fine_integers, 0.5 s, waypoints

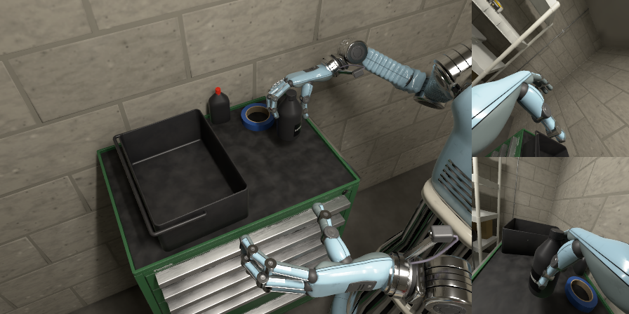R 290 -446 1115, 29 36 -89, 93 -31 18, 72, tips 16 40 128, 25 129 128, 6 128 128, -11 125 122, -28 128 106. L 571 4 1361, 8 -100 2, -100 -8 -4, 108, tips 16 -23 126, 25 -155 127, 7 -155 127, -11 -156 122, -28 -156 103. Camera 754 271 1897, -25 -61 -75, -91 41 -3
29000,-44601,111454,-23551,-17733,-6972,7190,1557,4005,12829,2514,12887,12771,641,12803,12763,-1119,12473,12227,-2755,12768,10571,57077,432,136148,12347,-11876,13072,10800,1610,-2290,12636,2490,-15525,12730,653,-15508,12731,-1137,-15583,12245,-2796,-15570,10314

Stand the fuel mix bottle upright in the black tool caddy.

42608,-44041,119688,-25878,-15166,-7263,5709,1609,4606,12896,2465,12159,12771,637,12480,12737,-1121,12454,12225,-2753,12751,10575,57098,472,136115,12342,-11871,13067,10800,1609,-2290,12636,2492,-15525,12730,653,-15508,12731,-1137,-15583,12245,-2797,-15570,10314
